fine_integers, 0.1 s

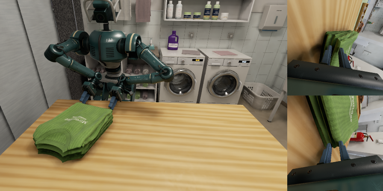R 377 -36 82, 86 -6 -50, 50 -3 86, 22. L 389 170 81, 86 -6 -50, 50 -3 86, 22. Base. Camera 1187 578 621, -86 -22 -46, -25 97 2
37680,-3647,8201,16257,15268,8710,2246,38919,17034,8101,16236,15235,8687,2155,0,0,0

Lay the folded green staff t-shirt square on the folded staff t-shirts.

37154,-3627,8221,16380,15404,8566,2246,38266,16999,8030,16436,15418,8519,2155,-4,16,0
